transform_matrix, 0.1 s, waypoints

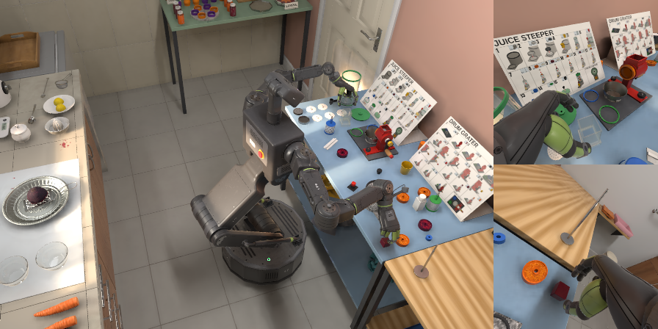R 228 -618 77, 0 0 -100, -22 -98 0, 46, tips 15 16 125, 24 77 125, 6 77 125, -10 40 66, -21 39 60. L 600 136 125, -20 -46 -87, -91 41 0, 70, tips 15 -4 125, 24 -89 126, 7 -89 125, -10 -40 66, -21 -39 60. Base. Camera -804 -1212 1569, 34 60 -72, 87 -49 0
right matrix: 0.976 -0.220 0.002 0.228 -0.220 -0.976 -0.005 -0.618 0.003 0.004 -1.000 0.077; gripper: 0.046; thumb: 0.015 0.016 0.125; index: 0.024 0.077 0.125; middle: 0.006 0.077 0.125; ring: -0.010 0.040 0.066; little: -0.021 0.039 0.060
left matrix: -0.355 -0.913 -0.199 0.600 -0.791 0.407 -0.457 0.136 0.498 -0.005 -0.867 0.125; gripper: 0.070; thumb: 0.015 -0.004 0.125; index: 0.024 -0.089 0.126; middle: 0.007 -0.089 0.125; ring: -0.010 -0.040 0.066; little: -0.021 -0.039 0.060
base: 0.000 0.000 0.000

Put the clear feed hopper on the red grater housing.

right matrix: 0.976 -0.220 0.002 0.227 -0.220 -0.976 -0.005 -0.618 0.003 0.004 -1.000 0.077
left matrix: -0.345 -0.916 -0.205 0.599 -0.790 0.402 -0.463 0.133 0.506 0.003 -0.862 0.120; gripper: 0.068; thumb: 0.015 -0.006 0.125; index: 0.024 -0.087 0.126; middle: 0.007 -0.087 0.125
base: 0.000 0.000 -0.001
